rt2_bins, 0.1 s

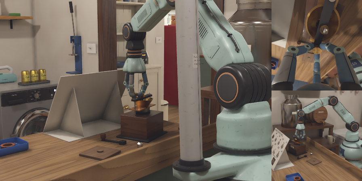R 573 31 189, 0 0 -100, -96 -29 0, 20, tips 0 -18 146, 16 9 147, -15 9 146. Base. Camera -766 710 457, 88 -45 -17, -46 -89 -1

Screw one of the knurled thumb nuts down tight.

0 128 128 128 128 128 141 221 128 126 128 131 129 129 125 129 129 128 128 128
